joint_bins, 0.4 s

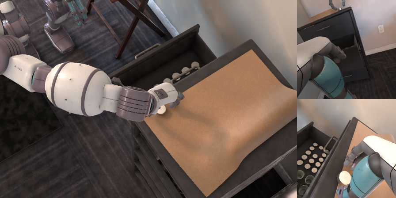R joints 101 6 -54 53 -99 78 127, 889 123 832, 0 0 -100, 1 100 0, 56, tips 21 20 153, 30 96 155, 5 96 155. L joints -31 -16 -10 143 -3 -24 0, 308 89 644, 36 -16 -92, -92 -23 -31, 119, tips 22 14 152, 30 -130 154, 6 -130 154. Torso joints 348. Camera 1289 -234 2190, -30 23 -93, 55 83 3

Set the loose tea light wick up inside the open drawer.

127 128 128 127 128 127 127 120 128 128 128 128 128 128 128 128 128 128 128 128 128 128 128 128 255 128 128 128 128 128 128 128 128 128 128
